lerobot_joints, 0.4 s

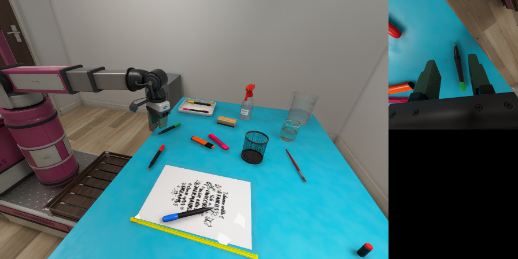R joints 2 96 104 133 0 -96 -62, 711 -23 66, -1 0 -100, -87 50 0, 44. Camera 1009 -644 453, -19 83 -53, 97 24 3
{"j1.pos": 1.7, "j2.pos": 95.9, "j3.pos": 104.0, "j4.pos": 132.6, "j5.pos": -0.1, "j6.pos": -96.2, "j7.pos": -61.7, "grip.pos": 47}

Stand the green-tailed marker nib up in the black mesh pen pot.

{"j1.pos": 1.1, "j2.pos": 93.0, "j3.pos": 102.3, "j4.pos": 130.5, "j5.pos": 0.0, "j6.pos": -93.3, "j7.pos": -61.0, "grip.pos": 47}
